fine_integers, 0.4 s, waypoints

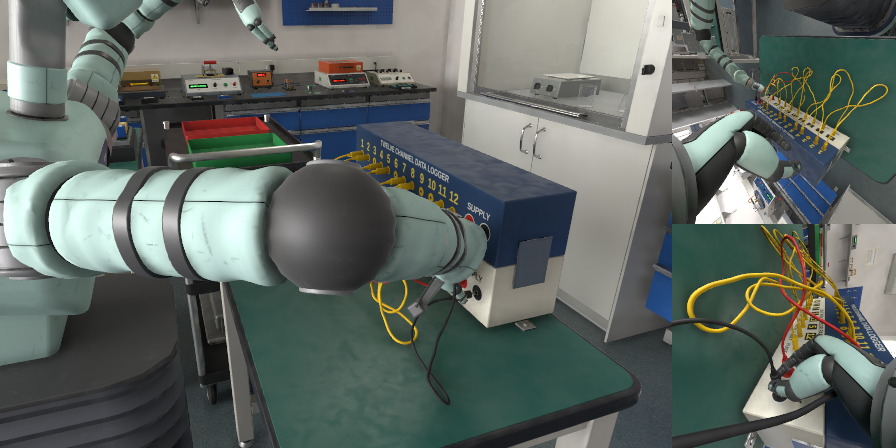R 620 -174 56, 58 2 -81, 4 100 5, 1, tips 13 30 104, 13 50 105, 6 37 53. L 464 350 403, 65 28 -71, 0 93 37, 9, tips 13 -24 104, 13 -55 105, 5 -37 62. Base. Camera 218 -733 458, 31 87 -39, 94 -34 -1
61964,-17398,5561,717,25223,504,146,1299,2984,10442,1305,5046,10523,591,3734,5331,46398,34972,40337,1712,24013,4584,872,1251,-2428,10425,1282,-5457,10499,514,-3663,6214,0,0,0

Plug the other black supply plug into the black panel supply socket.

62106,-17355,5575,714,25220,488,0,1342,3821,10179,1405,4135,10235,587,3732,5342,46407,34977,40332,1710,24017,4576,871,1254,-2368,10443,1277,-5432,10477,505,-3682,6220,-4,4,2
